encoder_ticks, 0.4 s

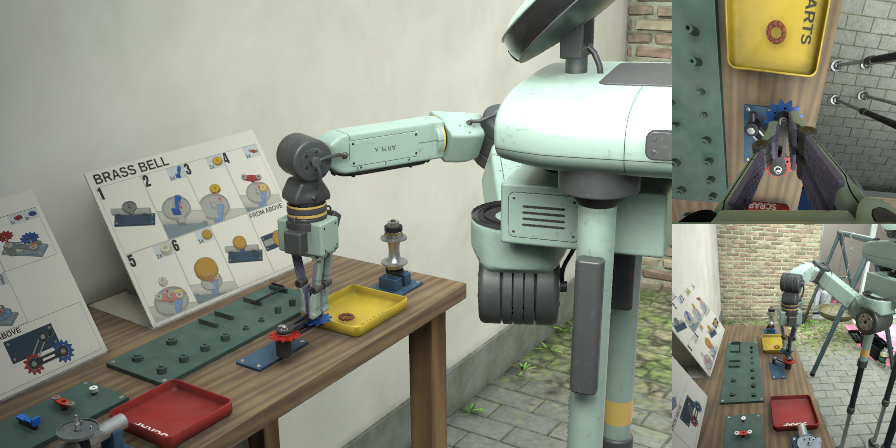R joints 77 110 -74 126 -65 90 149, 580 -52 81, 0 0 -100, -99 11 0, 12. Torso joints 618. Camera -90 1233 675, 41 -86 -30, -91 -42 -4
2921,3299,1205,3483,1314,3076,3740,12,618

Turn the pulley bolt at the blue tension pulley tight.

2900,3205,1252,3493,1271,3168,3165,22,618
